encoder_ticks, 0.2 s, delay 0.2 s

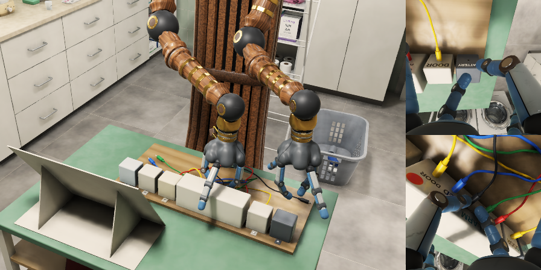R joints -9 36 -56 55 24 -76 -26, 645 141 928, 11 -2 -99, 17 99 0, 12, tips 0 -18 178, 138 0 162, 3 14 177, -140 0 161. L joints -40 29 76 86 -28 -85 -87, 666 373 991, 11 7 -99, -63 78 -1, 20, tips 0 20 179, 142 0 161, 0 -19 179, -143 0 161. Torso joints 694. Camera 1743 361 1854, -81 -21 -55, -28 96 5
1941,2460,1413,2676,2317,1181,1754,12,0,-18,178,138,0,162,3,14,177,-140,0,161,1597,2383,2909,3023,1729,1077,1058,20,0,20,179,142,0,161,0,-19,179,-143,0,161,694

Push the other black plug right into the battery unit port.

1952,2466,1440,2761,2281,1084,1880,19,0,-20,179,145,0,159,1,19,179,-142,0,160,1566,2385,3023,3072,1711,1012,1232,21,0,21,180,146,0,157,0,-20,179,-146,0,157,694
